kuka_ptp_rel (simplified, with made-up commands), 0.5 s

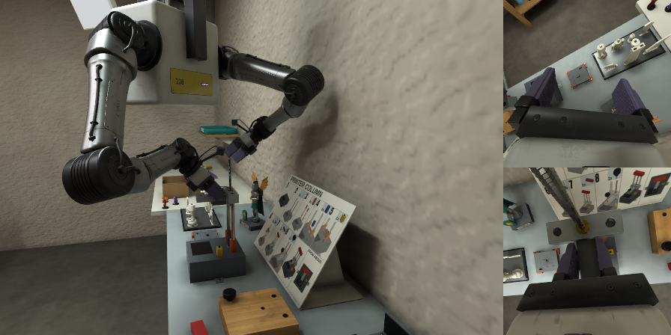R joints 26 33 -106 134 -21 -76 -115, 182 -17 249, 49 46 -75, 68 -73 0, 30. L joints 78 -14 144 140 -90 -59 65, 57 278 322, -65 -40 -64, -20 91 -37, 94. Torso joints 701. Camera 725 -807 505, -46 87 -18, 88 47 0

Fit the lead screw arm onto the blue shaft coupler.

R: PTP_REL {A1 -3.18, A2 -0.99, A3 -0.62, A4 -15.14, A5 -5.50, A6 12.05, A7 6.39}
R: GRIP(0.0)
